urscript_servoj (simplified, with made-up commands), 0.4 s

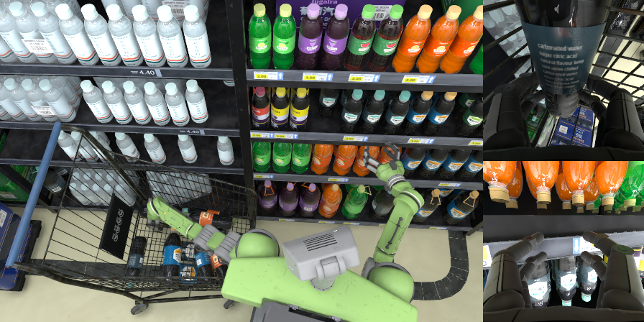R joints 8 -17 76 87 64 -92 -83, 605 -121 1041, 85 47 -25, -48 88 0, 60, tips 18 -38 147, 18 38 147, -18 37 147, -18 -37 147. L joints 70 42 -7 46 19 -66 -34, 306 799 535, 16 39 -91, -93 -25 -28, 52, tips 18 32 146, 18 -36 146, -18 -38 146, -18 34 146. Torso joints 502. Base. Camera -250 86 2432, 43 17 -88, 27 -96 -5
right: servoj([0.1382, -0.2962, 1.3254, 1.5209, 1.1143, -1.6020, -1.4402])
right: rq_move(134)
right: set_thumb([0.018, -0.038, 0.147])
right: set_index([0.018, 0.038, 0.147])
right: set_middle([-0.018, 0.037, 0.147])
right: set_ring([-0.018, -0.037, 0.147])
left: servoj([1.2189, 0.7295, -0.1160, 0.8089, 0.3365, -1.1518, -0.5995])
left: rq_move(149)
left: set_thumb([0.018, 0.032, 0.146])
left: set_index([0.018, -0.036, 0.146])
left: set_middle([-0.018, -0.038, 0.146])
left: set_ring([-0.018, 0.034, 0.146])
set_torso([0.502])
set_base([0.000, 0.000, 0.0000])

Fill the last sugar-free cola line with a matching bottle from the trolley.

right: servoj([0.1417, -0.2978, 1.3250, 1.5222, 1.1180, -1.6018, -1.4418])
right: set_middle([-0.018, 0.038, 0.147])
left: servoj([1.2210, 0.5927, 0.0002, 1.0422, 0.4259, -1.4109, -0.5081])
left: rq_move(179)
left: set_thumb([0.018, -0.001, 0.132])
left: set_index([0.018, 0.015, 0.123])
left: set_middle([-0.018, 0.014, 0.123])
left: set_ring([-0.018, -0.015, 0.123])
set_base([0.000, 0.000, -0.0003])
